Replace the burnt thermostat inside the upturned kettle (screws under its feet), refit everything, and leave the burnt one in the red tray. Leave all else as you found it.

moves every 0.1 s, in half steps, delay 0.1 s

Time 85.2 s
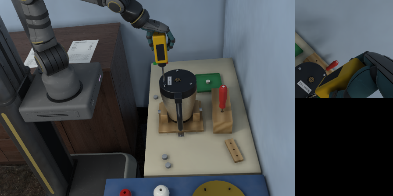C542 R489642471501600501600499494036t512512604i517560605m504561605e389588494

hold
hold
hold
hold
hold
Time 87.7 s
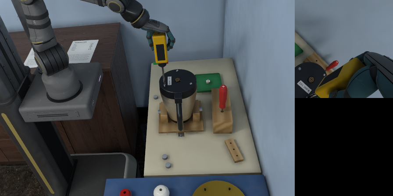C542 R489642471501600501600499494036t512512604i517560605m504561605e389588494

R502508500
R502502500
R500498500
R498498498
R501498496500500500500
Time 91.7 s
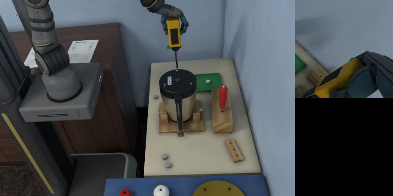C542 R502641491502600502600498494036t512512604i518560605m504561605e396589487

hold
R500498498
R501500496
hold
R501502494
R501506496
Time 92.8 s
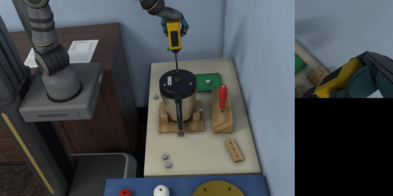C542 R502643490502600502600498494036t512512604i518560605m504561605e397589487

hold
R500504500
R500508500
R500512500
R500514498
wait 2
R502514498
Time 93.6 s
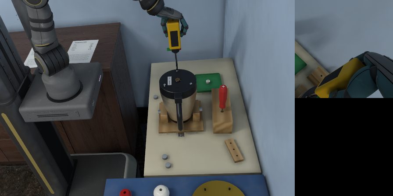C542 R502643490503600502600498494036t512512604i518560605m504561605e396589487

hold
hold
hold
hold
hold
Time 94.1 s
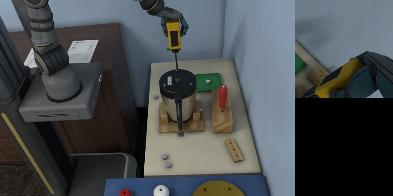C542 R502643490502600502600498494036t512512604i518560605m504561605e397589487

hold
hold
hold
hold
hold
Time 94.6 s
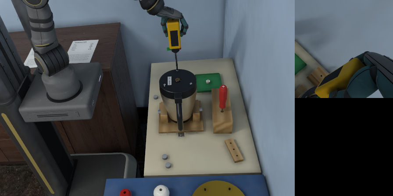C542 R502642490503600502600498494036t512512604i518560605m504561605e397589487

hold
hold
hold
hold
hold
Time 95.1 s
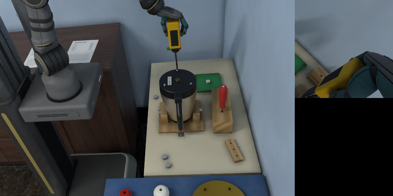C542 R502642490503600502600498494036t512512604i518560605m504561605e397589487

hold
hold
hold
R500516498
hold
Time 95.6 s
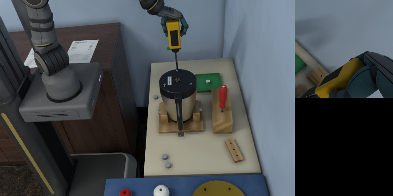C542 R502642490503600502600498494036t512512604i518560605m504561605e397589487

hold
hold
hold
hold
hold
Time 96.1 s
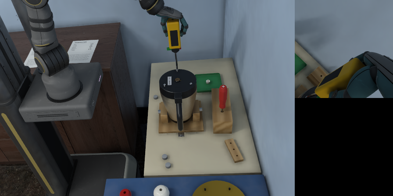C542 R501642490503600502600497494036t512512604i518560605m504561605e396589487

hold
hold
hold
hold
hold
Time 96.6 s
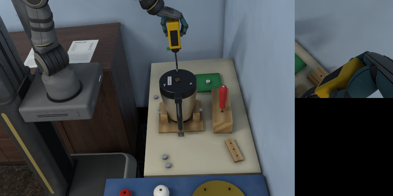C542 R501642490503600502600498494036t512512604i518560605m504561605e396589487

hold
hold
hold
hold
hold
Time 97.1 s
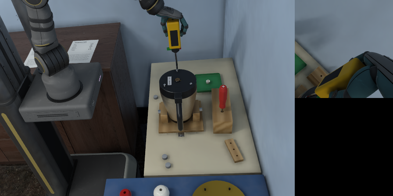C542 R502642490503600502600497494036t512512604i518560605m504561605e396589487

hold
hold
hold
hold
hold
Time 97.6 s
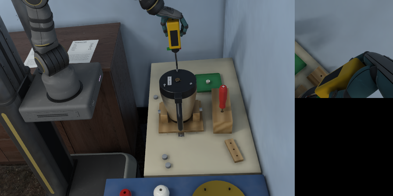C542 R501642490503600502600498494036t512512604i518560605m504561605e396589487

hold
hold
hold
hold
hold
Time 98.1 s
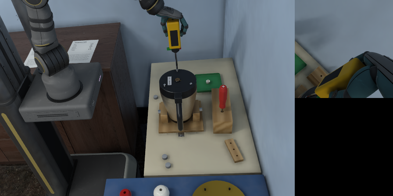C542 R501642490503600502600498494036t512512604i518560605m504561605e396589487

hold
hold
hold
hold
R503508496
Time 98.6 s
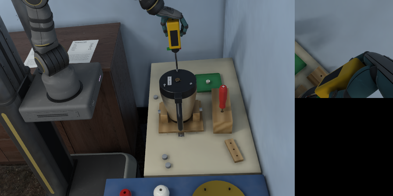C542 R501642490503600502600498494036t512512604i518560605m504561605e396589487

R503500496
R501498496
R499498496
R499498494
R503498492
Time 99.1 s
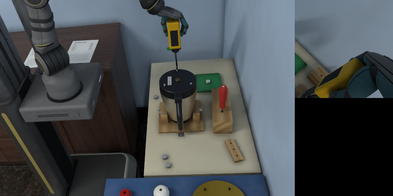C542 R502642490502600502600498494036t512512604i518560605m504561605e396589487

R507498495
R508498501
R505498507
R499496508
R495496503
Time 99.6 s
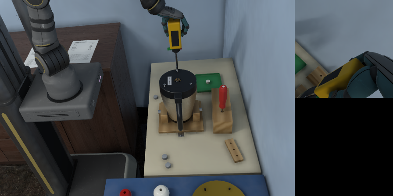C542 R502642490502600502600498494036t512512604i518560605m504561605e397589486

R492496497500500498500
R495498491
R502498488
R507498493
R510496500
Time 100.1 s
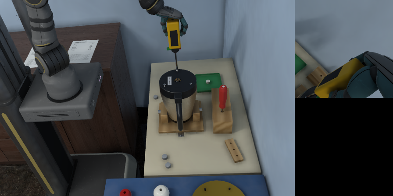C542 R501642490503600502600498494036t512512604i518560605m504561605e396589488

R505496507
R498496510
R493498505
R492498497
R498496489
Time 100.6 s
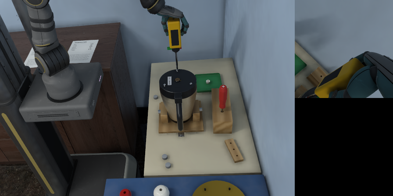C542 R502642491502600502600498494036t512512604i518560605m504561605e396589487

R502496488
R507496493
R508496501
R504490503
R499484504
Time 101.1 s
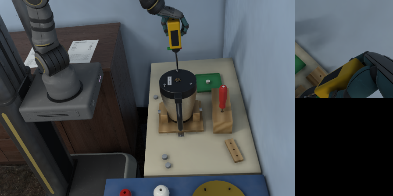C542 R502641490503600503600498494036t512512604i518560605m504561605e397589487

R496476501
R499472496
R510476475
R523484453e523506463
R538494425e539512442
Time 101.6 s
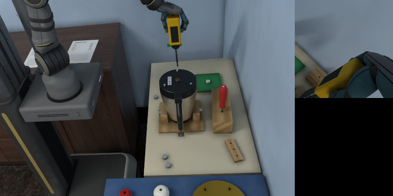C542 R502637489503600502600497494036t512512604i518560605m504561605e396589487

R547498409
R547500405500500500500
R544506412
R532516437498500500500
R518524465
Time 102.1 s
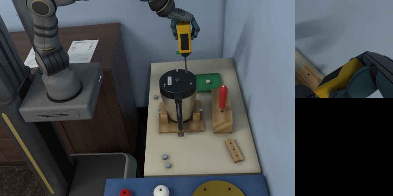C542 R510637473502600502600498494036t512512604i518560605m504561605e405592475

R509520485
hold
R500502498
hold
hold
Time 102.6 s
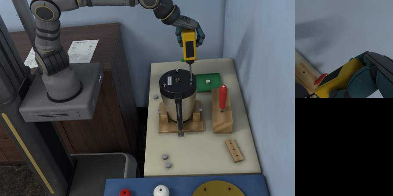C542 R513641469502600502600498494036t512512604i518560605m504561605e407593472

hold
R498500500
R498502500
R498504500
R500506500
R500506498
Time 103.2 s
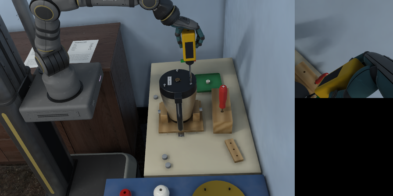C542 R512642469502600502600498494036t512512604i518560605m504561605e407593472

R500506498
R500504498
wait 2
R500504500
R500508500
R500512500
R500514500
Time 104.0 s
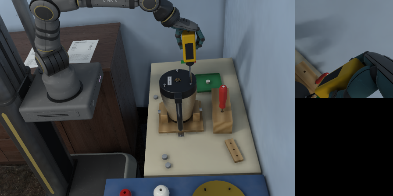C542 R512643469503600502600497494036t512512604i518560605m504561605e407593472

R500514498
hold
hold
hold
hold
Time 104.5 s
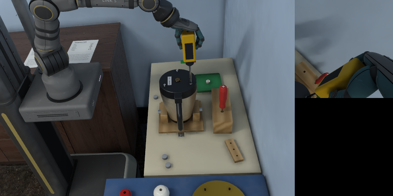C542 R512643469503600502600497494036t512512604i517560605m504561605e407593472

hold
hold
hold
hold
hold
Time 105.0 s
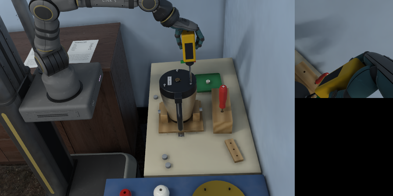C542 R512643469503600502600497494036t512512604i517560605m504561605e407593472

hold
hold
hold
hold
hold
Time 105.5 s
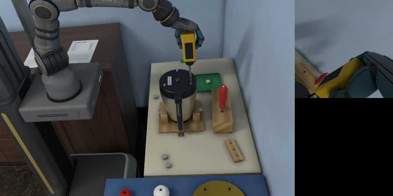C542 R512642469503600502600497494036t512512604i517560605m504561605e407593472

hold
hold
hold
hold
hold
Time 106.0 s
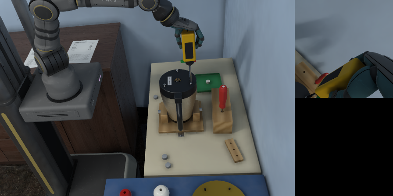C542 R512642469503600502600497494035t512512604i517560605m504561605e407593472

hold
hold
R502516498
hold
hold
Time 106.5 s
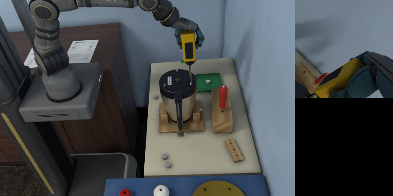C542 R512642469503600502600497494035t512512604i517560605m504561605e407593472

hold
hold
hold
hold
hold
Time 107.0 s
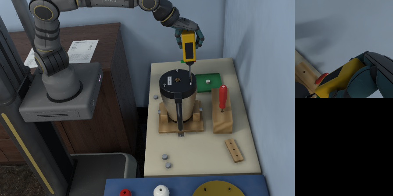C542 R512642469503600502600497494035t512512604i517560605m504561605e407593472

hold
hold
hold
hold
hold
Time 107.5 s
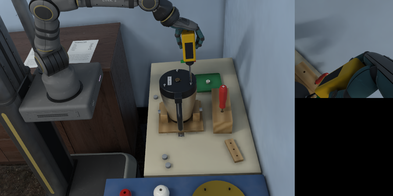C542 R512642469503600502600497494035t512512604i517560605m504561605e407593472

hold
hold
hold
hold
hold
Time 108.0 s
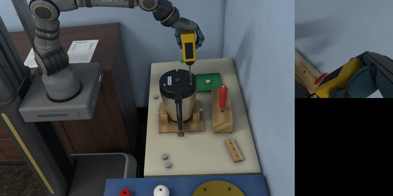C542 R512642469503600502600497494035t512512604i517560605m504561605e407593472

hold
hold
hold
hold
hold
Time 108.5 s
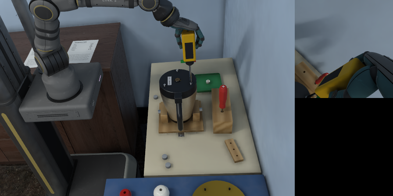C542 R512642469503600502600497494035t512512604i517560605m504561605e407593472

hold
hold
hold
hold
hold
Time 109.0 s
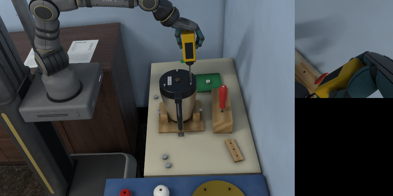C542 R512642469503600502600497494035t512512604i517560605m504561605e407593472

R502508498
R502500498
R500498498
R498496498
R499496496
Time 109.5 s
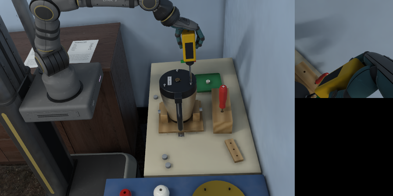C542 R512642469502600502600498494036t512512604i517560605m504561605e407593472

R501496492
R507496497
R508496501
R505496507
R499498508
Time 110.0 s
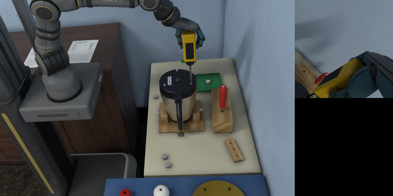C542 R513642468502600502600498494036t512512604i518560605m504561605e407594472

R493498505
R492498499
R495496491
R502496488
R507496493
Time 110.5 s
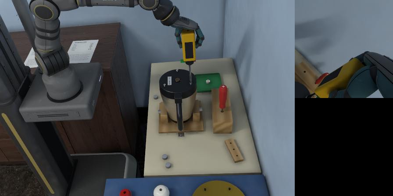C542 R512642469502600501600498494036t512512604i518560605m504561605e406593472

R508496501
R503496509
R498498510
R493498505
R492498497
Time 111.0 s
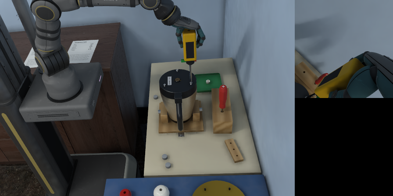C542 R513641469502600502600498494036t512512604i518560605m504561605e407594472

R495496491
R502496488
R505496495
R508494499
R503490505
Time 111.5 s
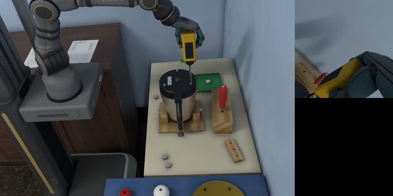C542 R512641468502600502600498494036t513512604i518560605m504561605e407593472

R499484504
R496476501
R497470504
R502468525
R506470548500498500500
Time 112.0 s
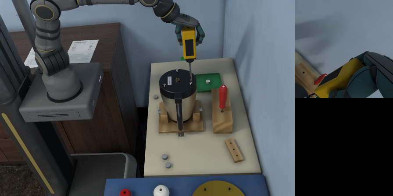C542 R513638469502600502600498494036t512512604i518560605m504561605e407593472

R508478558498486502500
R509484554497472504500
R508490548497458506500
R506492544497452508500
R506494546497450508500
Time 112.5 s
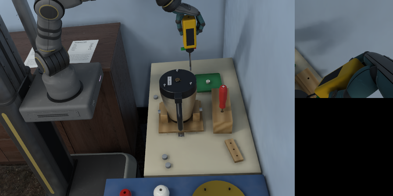C542 R514634478501600501600499506036t512512604i518560605m504561605e409594473

R506494548497450508500
R507496550497450508500
R507496550495450507500
R506498546495450505500
R505500540497450506500
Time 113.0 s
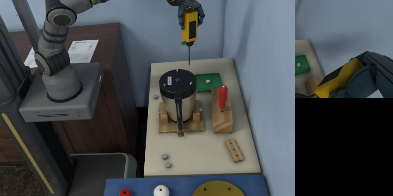C542 R515634488496600497592505539036t512512604i518560605m504561605e417599470

R504504535497450506500
R505506531497452508500
R505508529495452507500
R505512527495452507500
R504524533497456506500
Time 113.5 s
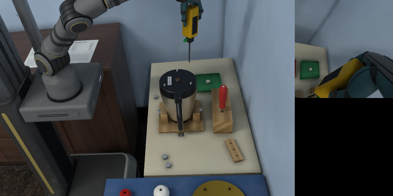C542 R516635496493599491571511570036t512512604i518560605m504561605e430608470

R504544537497462506500
R504576537e518524491
R502604533
R500626520500496500500
R498634512
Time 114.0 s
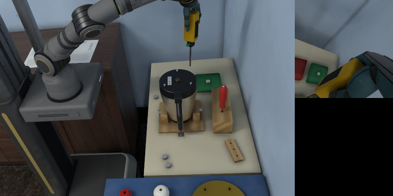C542 R517646502492599488555514582036t512512604i518560605m504561605e434612470

R499632504
R498624500
R498604498
R495580493
R490550486
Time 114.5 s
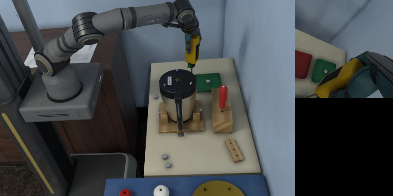C542 R517672503492599488555514583036t512512604i518560605m504561605e434615465

R485524479
R483508473
R482500475
R487498479
hold
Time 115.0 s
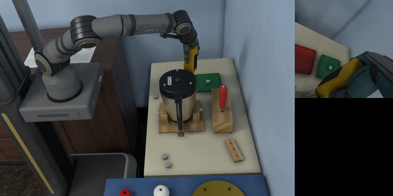C542 R515678500493599489555514583036t512513604i518561605m504561605e432615461

hold
R498496500
hold
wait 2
R510496514
R518496525
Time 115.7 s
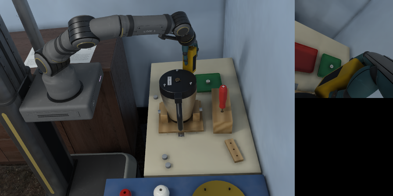C542 R514678498493599488555514583036t512512604i518561605m504561605e431615460

R524494523500508500500
R523492506500518498500
R524488490503532496500
R525484482503540494500
R530482479503546492500
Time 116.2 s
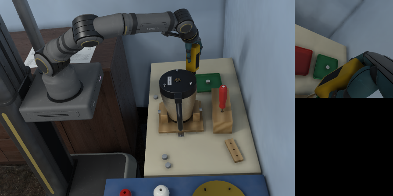C542 R518678501492599489561513578036t512512604i518561605m504561605e433615463

R535480476503548492500
R540476470503548492500
R544476467503548492500
R546476468503548492500
R544478467503548492500
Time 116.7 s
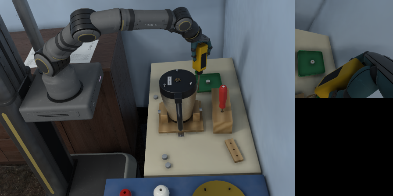C542 R525674496494600494583509555036t512512604i518560605m504561605e432612466

R542478471503548492500
R539480472503548492500
R535482474503550492500
R533486475503550492500
R528488479503550492500
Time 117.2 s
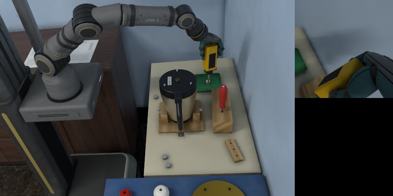C542 R534671490497600498597503525036t512512604i518560605m504561605e434611471

R528490481503548492500
R528494481503542494500
R528498479503536494500
R530510477503524496500
R530518477
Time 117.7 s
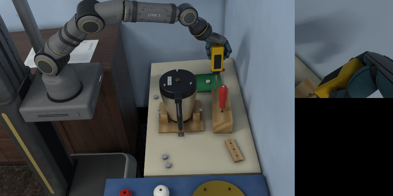C542 R540670486501600501600499494036t512512604i518560605m504561605e436611477

R523518484
R512510490
hold
hold
hold
